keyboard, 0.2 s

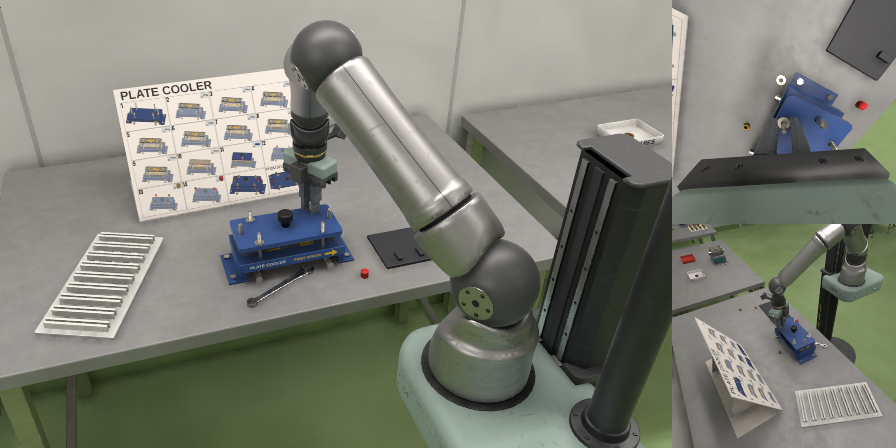R -43 758 1157, 0 100 0, 77 0 -64, 17. Camera 856, 1 57 82, 100 -2 0

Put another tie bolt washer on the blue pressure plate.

> z11
